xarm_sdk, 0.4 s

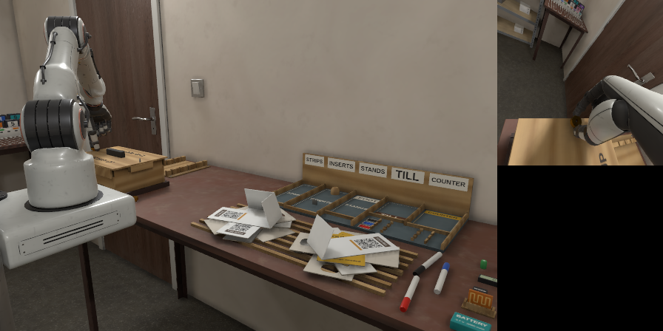R 492 670 149, 0 1 -100, 50 87 1, 5, tips 11 49 177, 30 87 179, 9 64 98, -14 59 87, -31 58 79. Base. Camera -315 -903 470, 73 63 -25, 65 -76 -2
arm.set_servo_cartesian([492.4, 670.0, 149.0, 179.6, -0.2, 149.9])
arm.set_gripper_position(31)
arm.move_thumb(11.5, 48.8, 177.1)
arm.move_index(30.2, 86.6, 179.0)
arm.move_middle(9.4, 63.7, 98.0)
arm.move_ring(-14.3, 59.2, 87.4)
arm.move_little(-31.1, 57.8, 79.4)
base.move(0.0, 0.0, 0.0)

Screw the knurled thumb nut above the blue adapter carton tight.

arm.set_servo_cartesian([492.5, 669.6, 148.7, 179.6, -0.1, 149.9])
arm.set_gripper_position(1)
arm.move_thumb(23.0, 50.9, 175.5)
arm.move_index(22.3, 82.9, 177.3)
arm.move_middle(9.4, 63.6, 97.2)
arm.move_ring(-14.4, 59.0, 86.8)
arm.move_little(-30.4, 57.9, 79.0)
